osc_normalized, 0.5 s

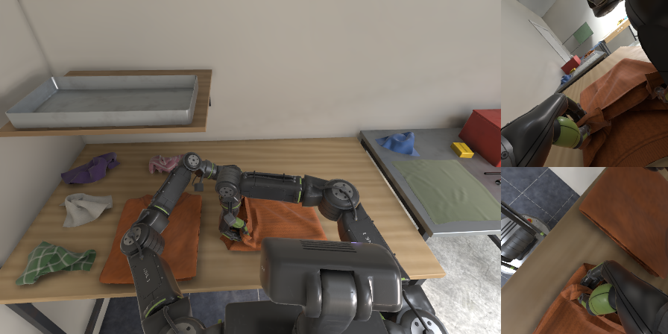R 399 89 54, -1 -64 -77, 0 77 -64, 1, tips 16 44 123, 22 59 125, 4 60 125, -13 55 122, -28 57 109. L 587 96 59, 3 -37 -93, -8 93 -37, 0, tips 16 -45 122, 21 -61 126, 4 -59 125, -12 -53 121, -28 -55 109. Base. Camera -118 117 777, 76 -6 -65, -7 -100 1

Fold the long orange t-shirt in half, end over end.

[0.012, 0.081, -0.031, 0.242, 0.002, 0.000, 1.00, -0.013, -0.062, 0.039, 0.001, 0.036, 0.019, -0.003, 0.013, 0.007, 0.000, 0.000, 0.000, 0.000, 0.000, 0.000, 0.008, 0.001, -0.038, 0.181, 0.013, 0.000, 1.00, -0.015, 0.088, 0.047, 0.003, -0.051, 0.025, 0.000, -0.027, 0.013, 0.005, -0.008, -0.003, 0.000, -0.019, 0.000, 0.000, 0.000, 0.000]
